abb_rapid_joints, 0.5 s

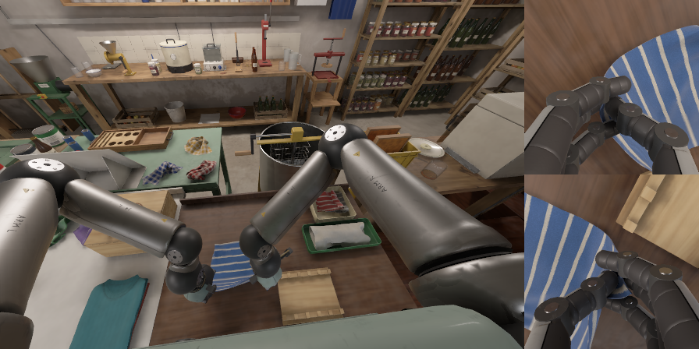R joints 89 1 -127 123 -65 -24 -2, 299 -44 90, 10 -5 -99, -85 -52 -6, 0, tips 0 -3 143, 23 -4 142, 0 12 150, -23 -4 143. L joints 86 28 -128 137 -66 -36 -17, 284 160 100, 10 2 -100, 86 -51 7, 0, tips 0 3 143, 23 7 143, 0 -12 150, -23 6 143. Torso joints 852. Base. Camera 135 -7 779, 68 -8 -73, -11 -99 0
T_ROB_R: MoveAbsJ [89.1,1.2,-126.5,123.3,-64.7,-23.9,-2.2], vmax, fine, tool0;
T_ROB_R: g_MoveTo 0.0;
T_ROB_R: Set_thumb [0.0,-3.2,143.5];
T_ROB_R: Set_index [23.0,-4.3,142.5];
T_ROB_R: Set_middle [0.0,12.0,149.8];
T_ROB_R: Set_ring [-23.0,-4.0,142.8];
T_ROB_L: MoveAbsJ [86.2,28.2,-127.9,136.9,-65.7,-35.7,-16.8], vmax, fine, tool0;
T_ROB_L: g_MoveTo 0.0;
T_ROB_L: Set_thumb [0.0,2.8,143.3];
T_ROB_L: Set_index [23.0,7.3,142.6];
T_ROB_L: Set_middle [0.0,-11.9,150.1];
T_ROB_L: Set_ring [-23.0,6.1,142.6];
Set_torso [851.9];
Set_base [0.0,0.0,0.0];

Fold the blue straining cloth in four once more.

T_ROB_R: MoveAbsJ [84.5,-2.4,-129.4,122.4,-65.8,-29.5,4.4], vmax, fine, tool0;
T_ROB_R: Set_thumb [0.0,10.3,135.9];
T_ROB_R: Set_index [23.0,-4.8,142.5];
T_ROB_R: Set_middle [0.0,-6.9,141.9];
T_ROB_R: Set_ring [-23.0,-4.6,142.5];
T_ROB_L: MoveAbsJ [76.3,32.6,-126.3,136.3,-65.2,-46.5,-19.5], vmax, fine, tool0;
T_ROB_L: Set_thumb [0.0,-8.8,137.3];
T_ROB_L: Set_index [23.0,7.4,142.6];
T_ROB_L: Set_middle [0.0,6.2,142.5];
T_ROB_L: Set_ring [-23.0,5.6,142.5];
Set_base [0.2,-0.1,0.0];
